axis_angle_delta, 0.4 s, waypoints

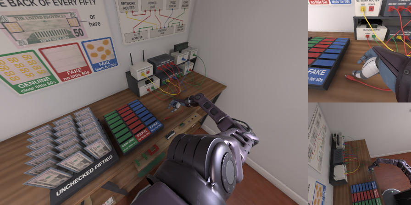R 299 -510 84, 30 58 -76, 89 -46 1, 13, tips 12 21 105, 13 58 105, 5 36 63, -8 34 55, -18 33 50. Base. Head -52 45. Camera 99 -68 623, 44 -56 -71, -79 -61 0

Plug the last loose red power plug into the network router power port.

position: -0.9 -0.3 -4.1; rotation: -0.18 0.78 0.60 0.5; gripper: 1.3; thumb: 0.0 0.0 0.0; index: 0.0 0.0 0.0; middle: 0.0 0.0 0.0; little: 0.0 0.0 0.0
base: 0.0 0.1 0.0
head: 0.1 0.0
